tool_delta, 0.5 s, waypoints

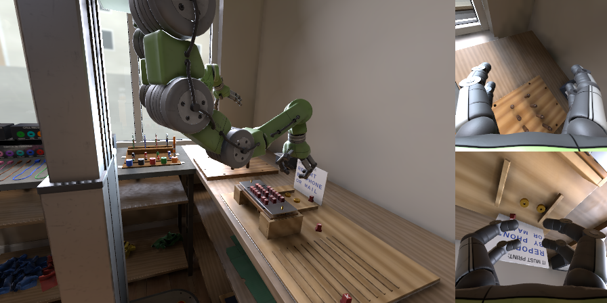R 282 296 770, 19 95 23, -77 0 63, 35, tips 18 -26 130, 18 25 131, -18 25 130, -18 -25 130. L 7 74 1281, 36 62 70, 93 -26 -25, 126, tips 18 74 147, 18 -74 147, -18 -74 147, -18 74 147. Base. Camera 425, 1 27 96, 100 -5 0

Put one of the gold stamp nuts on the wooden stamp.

R507467575536492603499t500500500i500500500m500500500r500500500 L500500500500500500500 B500500500
